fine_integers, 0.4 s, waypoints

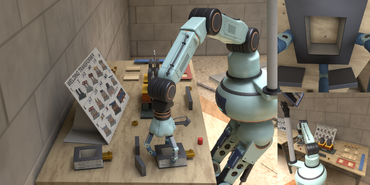R 431 465 36, 0 0 -100, 46 89 0, 81, tips 0 -58 146, 47 33 146, -25 14 143. Base. Camera 608 1551 802, -8 -90 -43, -99 11 -4
43149,46512,3634,-7436,-30513,-12,8076,0,-5840,14631,4672,3348,14632,-2545,1445,14328,0,0,0

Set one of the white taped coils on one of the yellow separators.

43358,43073,8414,-7527,-30540,-25,6571,0,-2660,14138,1272,-61,13529,-854,535,13618,5,12,0
